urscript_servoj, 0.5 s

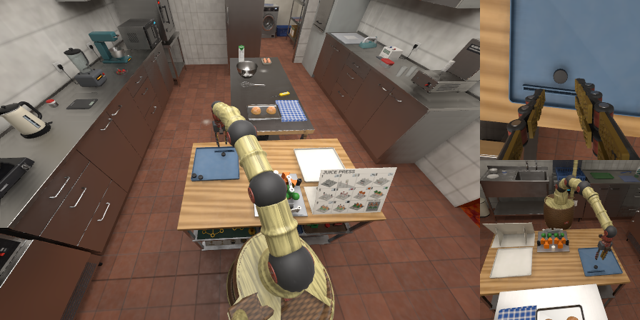R joints 5 58 13 43 0 66 7, 845 -66 975, 0 0 -100, 21 98 0, 42. Torso joints 306. Base. Camera 53 159 1792, 57 -26 -78, -42 -91 0
servoj([0.0819, 1.0138, 0.2297, 0.7436, -0.0004, 1.1509, 0.1306])
rq_move(173)
set_torso([0.306])
set_base([0.000, 0.000, 0.0000])

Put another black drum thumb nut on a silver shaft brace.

servoj([0.0817, 1.1112, 0.2515, 0.7061, 0.0029, 1.0593, 0.1224])
set_base([0.000, 0.000, 0.0002])
